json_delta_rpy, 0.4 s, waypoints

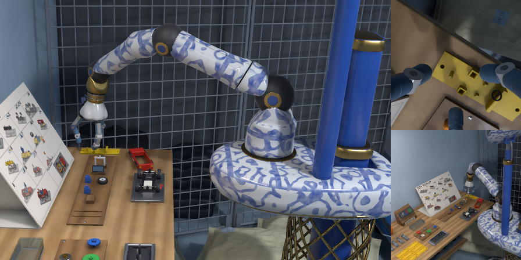R 627 -265 41, 14 1 -99, -99 -6 -14, 58, tips 0 -37 147, 32 18 146, -32 18 147. Base. Camera 317 1403 765, -3 -93 -37, -100 1 5

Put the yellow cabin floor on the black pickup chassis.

{"arm": {"position": {"x": 0.0, "y": 0.1, "z": -21.2}, "rotation": {"roll": -0.1, "pitch": 0.0, "yaw": 0.2}, "thumb": {"thumb_x": 0.0, "thumb_y": 0.8, "thumb_z": -0.1}, "index": {"index_x": 0.3, "index_y": 0.1, "index_z": -0.3}, "middle": {"middle_x": 0.7, "middle_y": -0.4, "middle_z": -0.1}}, "base": {"forward": -0.2, "left": 0.2, "turn_left": 0.0}}
